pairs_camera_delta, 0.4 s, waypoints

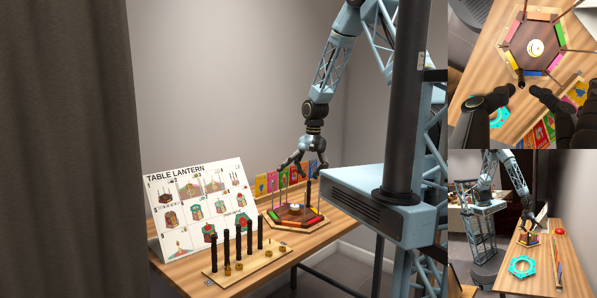R 369 106 1352, -2 97 24, -94 -10 32, 26, tips 0 -26 176, 30 125 157, 0 24 178, -30 124 158. Base. Camera 1377, -2 -98 -21

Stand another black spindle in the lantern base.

position x=-100 y=+14 z=-124 rotation rx=-0.7 ry=+0.2 rz=-0.6 grip=+4 thumb thumb_x=+0 thumb_y=-2 thumb_z=+0 index index_x=+0 index_y=+0 index_z=+0 middle middle_x=+0 middle_y=+3 middle_z=+0 ring ring_x=+0 ring_y=+0 ring_z=+0 | base forward=+0 left=+0 turn_left=+0.0
